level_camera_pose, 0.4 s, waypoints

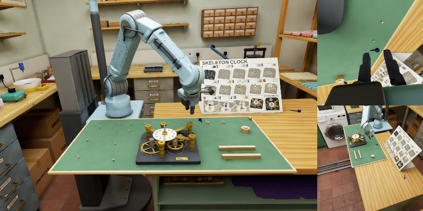R 130 385 860, 6 94 34, -49 -27 83, 25. Base. Camera 482, -2 38 93, 100 5 0
R533596465506594534451473583025 B500500500

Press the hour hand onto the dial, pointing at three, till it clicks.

R546604479499600508416494554025
